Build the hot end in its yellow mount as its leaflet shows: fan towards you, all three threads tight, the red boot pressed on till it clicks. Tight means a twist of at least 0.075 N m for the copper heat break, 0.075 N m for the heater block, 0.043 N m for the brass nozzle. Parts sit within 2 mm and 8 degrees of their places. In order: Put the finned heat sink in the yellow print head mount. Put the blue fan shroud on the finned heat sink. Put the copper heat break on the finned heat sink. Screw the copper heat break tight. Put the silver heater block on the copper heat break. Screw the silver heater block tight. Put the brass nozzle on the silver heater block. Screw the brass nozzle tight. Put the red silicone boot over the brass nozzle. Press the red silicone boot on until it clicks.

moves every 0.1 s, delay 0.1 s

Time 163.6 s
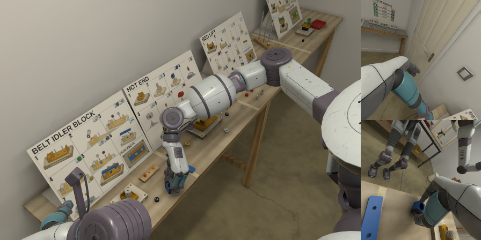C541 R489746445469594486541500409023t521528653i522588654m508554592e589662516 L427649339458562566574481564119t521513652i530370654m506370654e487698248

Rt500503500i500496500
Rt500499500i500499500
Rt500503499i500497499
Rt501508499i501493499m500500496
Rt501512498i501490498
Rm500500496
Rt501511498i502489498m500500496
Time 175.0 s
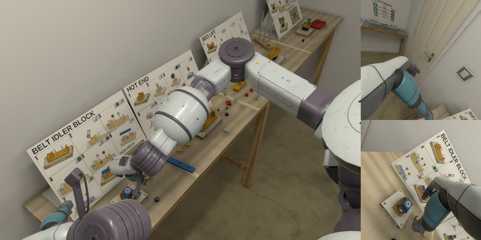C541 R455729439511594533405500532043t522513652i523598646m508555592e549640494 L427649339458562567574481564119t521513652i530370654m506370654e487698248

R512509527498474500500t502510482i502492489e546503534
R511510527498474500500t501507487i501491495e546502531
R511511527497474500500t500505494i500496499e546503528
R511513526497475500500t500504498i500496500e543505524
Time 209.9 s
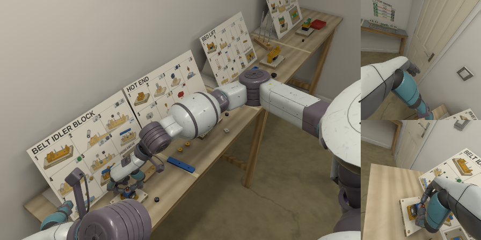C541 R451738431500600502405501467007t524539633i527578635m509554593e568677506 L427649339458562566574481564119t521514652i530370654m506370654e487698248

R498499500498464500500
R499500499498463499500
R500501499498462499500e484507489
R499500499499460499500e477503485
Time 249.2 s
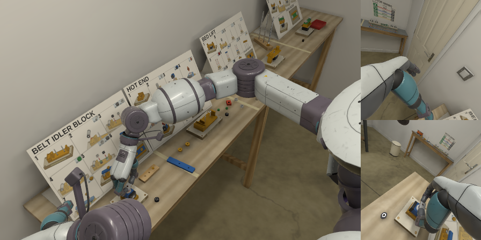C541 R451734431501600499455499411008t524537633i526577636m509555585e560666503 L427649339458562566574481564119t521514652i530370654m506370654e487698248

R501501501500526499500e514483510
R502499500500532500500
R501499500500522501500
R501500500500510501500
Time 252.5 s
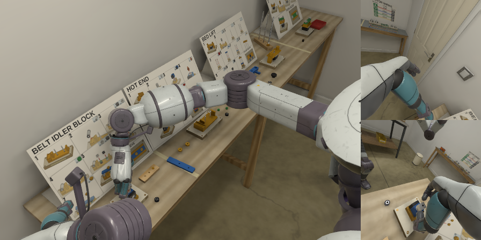C541 R450735430499600499511499401022t525529633i525588636m509555593e546673490 L427649339458562566574481565119t521514652i530370654m506370654e487698248

R500501498502446499500t499502500i500497500
R501500498502446499500t500505500i501494500e458489456
R501501498502452498500
R501499499502471498500t500503500i501494500
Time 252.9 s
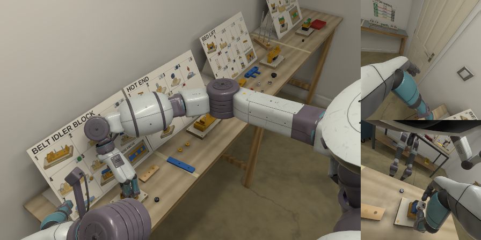C541 R451736430499600498575500434017t524532633i526584636m509555593e531671475 L427649339458562566574481565119t521514652i530370654m506370654e487698248

R500499500502489499500i501495500
Rt499501500i500495500
Rt500502500i500495500
Rt500504500i500495500
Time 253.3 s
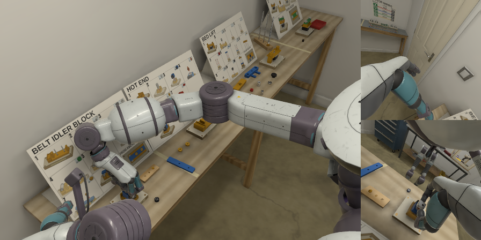C541 R451736430500600499585500448011t524534634i526577636m509555593e529670472 L427649339458562566574481564119t521514652i530370654m506370654e487698248

R500500499501503500500t500504500i501495500
R500500499500513500500t500504500i501494500
R499501501500526500500t500500499i500498499e514503517
R499501503500540500500t501503497i501497497m500500497
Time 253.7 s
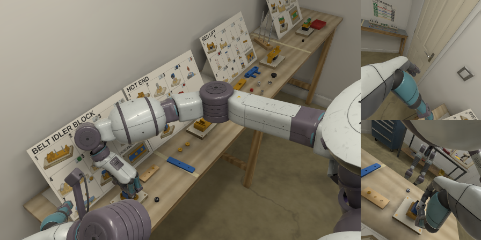C541 R451736429500600500579500439006t524537634i527572636m509555593e531671475 L427649338458562567574481564119t521514652i530370654m506370654e487698248

R499501503500551500500t501505497i501496497m500499496e535506539
R500501502499557501500m500500496
R500499502499557501500t501506498i500494498m500500496e549503546
R500499502498555502500m500500496
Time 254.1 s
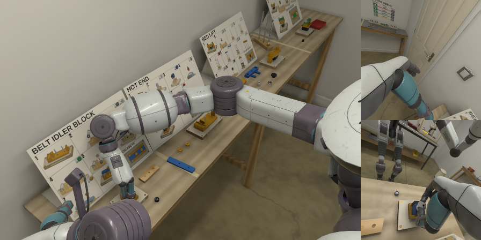C541 R450736430501600502521502402005t524538632i527572635m509554588e546673491 L427649339458562567574481564119t521514652i530370654m506370654e487698248

R500499502498552502500m500500496e545491537
R500500502498547502500m500500496e538482531
R500499502498542502500
R501499502499539502500m500500496
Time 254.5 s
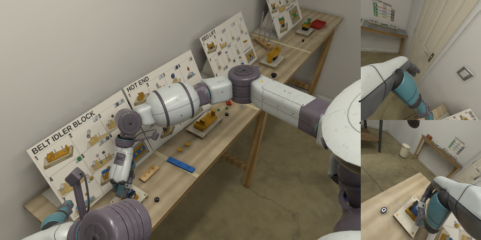C541 R450736431501600501454501411005t524538633i527571635m509555583e560667502 L427649339458562567574481564119t521514652i530370654m506370654e487698248

R501499502499536501500e518478513
R501499501499534501500e513482509
R501500500500533501500m500501498e512500507
R502501500500534501500e511523504
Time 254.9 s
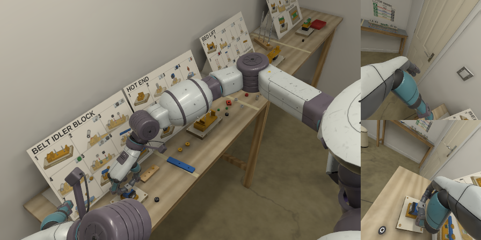C541 R450736431501600500417501444005t524538633i527571635m509555580e565662506 L427649339458562567574481564119t521514652i530370654m506370654e487698248

R501500501500536501500e509540500
R501499502501538501500e504546495
R501500501501542501500
R501500500502546501500
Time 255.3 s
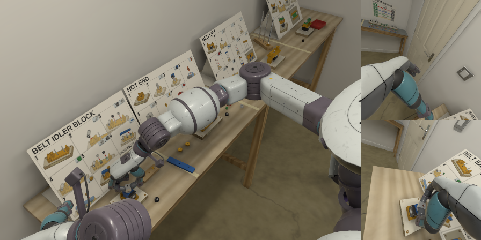C541 R451736432501600499400501490005t524538633i527571635m509556578e567677505 L427649339458562566574481564119t521514652i530370654m506370654e487698248

R501499499502550501500
R501499498502554500500e464513473
R501500499502556500500t501504499i500497499
R501499499502557499500t500501500i500499500e455513461
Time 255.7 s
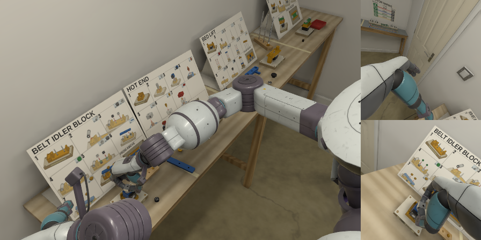C541 R451736432500600498418501557005t524538633i527571635m509556578e556683496 L427649339458562566574481564119t521514652i530370654m506370654e487698249

R501500498502549499500t500499500i500501500e459504464
R501499498502529499500e473492479
Rt500499499i500501499
R501499501502502499500t500499500
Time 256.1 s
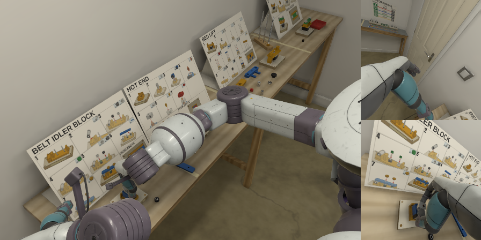C541 R452736431499600499460501591007t523537633i527573635m509556578e545683487 L427650338458562566574481564119t521514652i530370654m506370654e487698249

Rt500495500i499504500
Rt501493501i499511500m500499506
Rt501491501i498513500m500498509
Rt501495500m500499510
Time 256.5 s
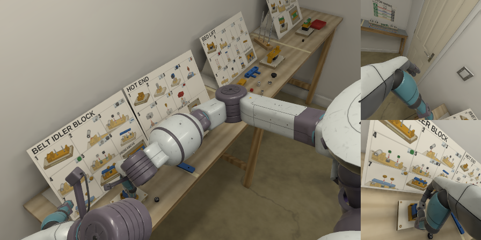C541 R452736431500600500460500592017t524530633i526581635m509554582e545683487 L427649339458562566574481564119t521514652i530370654m506370654e487698248

Rt500499500m500500507
R500500500500498500500i500501500m500501505e501496502
R499500500500481500500t500502500e513490515
R499500501500459500500m500500502
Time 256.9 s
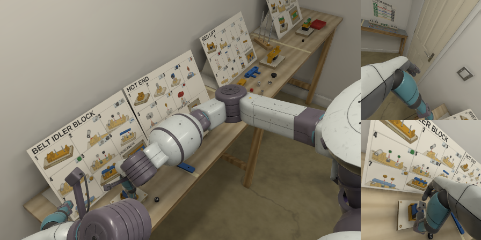C541 R452736431500600500458500591023t524528633i525587635m509554592e546681488 L427649339458562566574481564119t521514652i530370654m506370654e487698248

R500499502499445500500e542484539
R500499502499441500500
R499499501498444501500e541486531
R499500500498448501500e533484524
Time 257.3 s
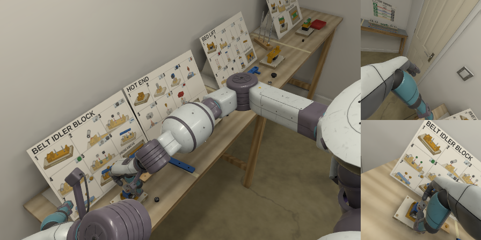C541 R451736432501600502408501539022t524529633i525587635m509554593e561675502 L427649339458562567574481564119t521514652i530370654m506370654e487698248

R498498500498453501500e524480518
R499500500498459500500
R499499500497463500500
R499500500497464500500e504494503
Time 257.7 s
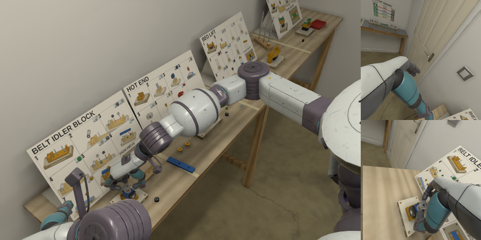C541 R451736431501600502403501478022t524529633i525587635m509554593e567669506 L427649338458562567574481564119t521514652i530370654m506370654e487698248

R498499500498465501500
R498498499498466501500
R499501499499466500500
R499500499499465499500e484505490
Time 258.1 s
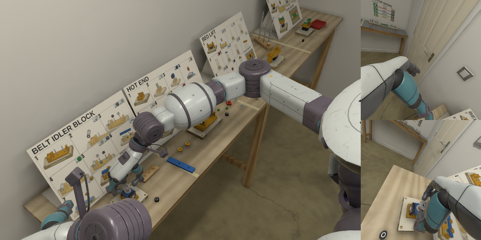C541 R450736431499600501424500435022t524529633i525587635m509554593e566670505 L427649339458562566574481564119t521514652i530370654m506370654e487698248

R499500499499462499500
R499499498499459499500e473509481
R500501498500456499500
R499500498500450499500e459506468
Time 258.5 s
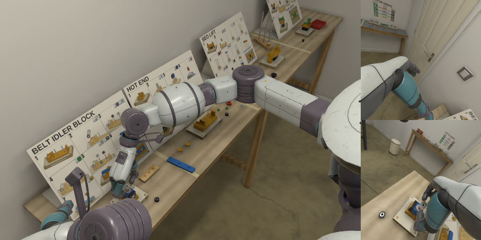C541 R450736431499600500468500405022t524529633i525587635m509554593e556673499 L427649339458562566574481564119t521514652i530370654m506370654e487698248

R500500497500445499500
R500499497500441499500e449495455
R501500497501440499500t500502500i500497500
R500499498502439499500t500505500i500495500
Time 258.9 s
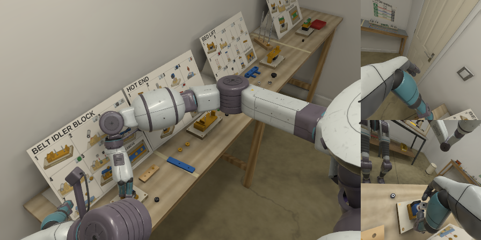C541 R451736430498600498543499410021t524529633i525587635m509554593e538673483 L427649339458562566574481565119t521514652i530370654m506370654e487698249

R501500498502448498500e464490458
R501498498502470498500i501495500
Ri500495500
R501500501502498499500t500501500i501495500
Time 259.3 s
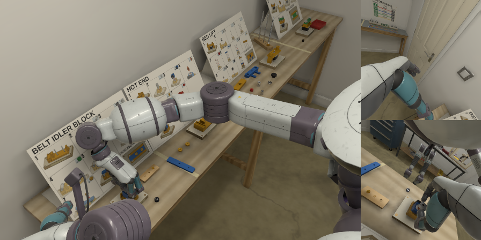C541 R451736429499600498585500447014t524533633i526582635m509554593e530671473 L427649338458562566574481564119t521514652i530370654m506370654e487698248

Rt500502500i501495500
Rt500503500i500495500
R499500499500504500500t500504500i500495500
R499500500500514500500t500500499i500500499
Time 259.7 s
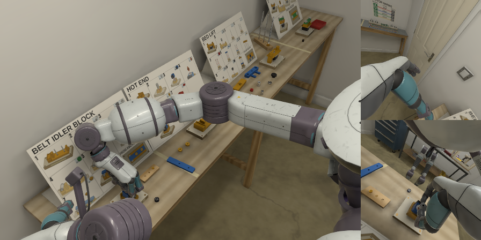C541 R451736430500600500585500448009t524536634i526575635m509554593e529671472 L427649339458562566574481564119t521514652i530370654m506370654e487698248

R500501501500527500500t500502498i500498498m500500498
R500501502500542500500t501504498i501496498m500499496e526506531
R499500502500552500500t501505498i501495498
R499499503499557501500t501505499i501495499m500500496e543505545
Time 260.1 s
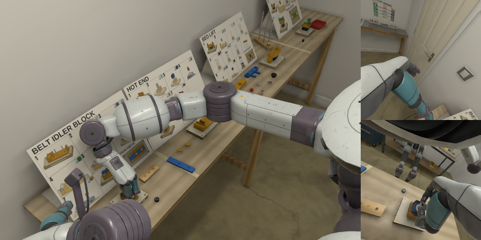C541 R450736430501600501556501417005t524538632i527573634m509554590e538673482 L427649339458562567574481564119t521514652i530370654m506370654e487698248

R500500502499557501500t501506499m500500496
R500499503499555502500i501495499m500500496e549499542
R500499502498552502500t501506498m500500496e545491537
R500499502498546502500m500500496e537482530
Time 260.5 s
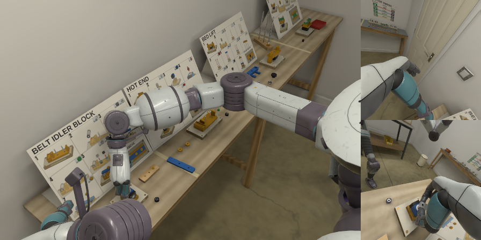C541 R450736431501600502482502402004t524539633i528572635m509553585e555672498 L427649339458562567574481564119t521514652i530370654m506370654e487698248

R501500501498541502500m500500496
R501500501499538502500
R502500501499536502500m500501498e519482514
R501499501500534501500e514486510
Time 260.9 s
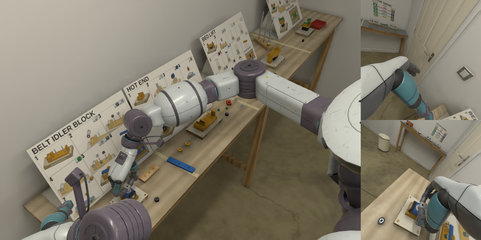C541 R450736431501600500432501427004t524539632i528572635m509554581e564664505 L427649339458562567574481564119t521514652i530370654m506370654e487698248

R501500500500533501500i500494498m500502498e511504506
R501501500500534501500e511525503
R501501500500536501500e509541499
R501500501501539501500e503546493
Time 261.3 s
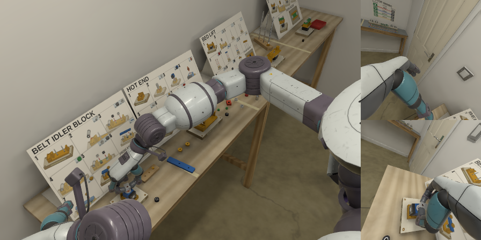C541 R451736431501600499406501466005t524539633i527572635m509556578e568671506 L427649338458562567574481564119t521514652i530370654m506370654e487698248

R501500501501542501500
R501500500502546501500
R501500500502550500500
R501500498502554500500e463514472
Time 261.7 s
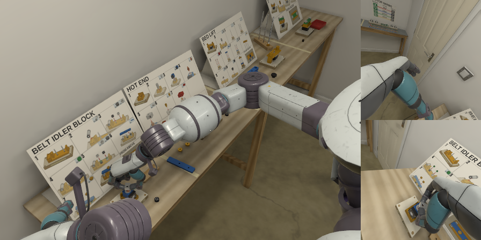C541 R451736432500600499403501524005t524539633i527572635m509556578e563683501 L427649339458562566574481564119t521514652i530370654m506370654e487698248

R501500499502557500500t501503499i501497499
R501500498502557500500t500501500i500499500e455513460
R501500498502547499500t500499500i500501500e461502466
R501499498503527499500e474491480
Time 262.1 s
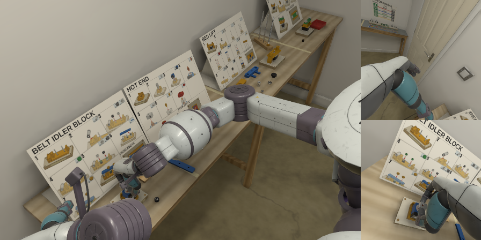C541 R452736431499600497447502585006t523538633i527573635m509556578e548687488 L427649339458562566574481564119t521514652i530370654m506370654e487698248

Rt501499500i500501500
Ri500501500
R500501501t500495501i499504500
Rt500492500i498511499m500499506
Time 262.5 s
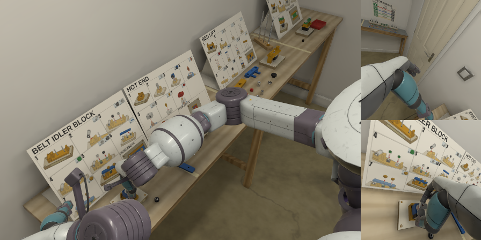C541 R452736431499600500460500592008t524537633i527575635m509556578e545685486 L427649339458562566574481564119t521514652i530370654m506370654e487698248

Rt500491500i498513499m500498509
Ri499509500m500498509
Rt501499500m500500507
R500499500500498500500m500501505
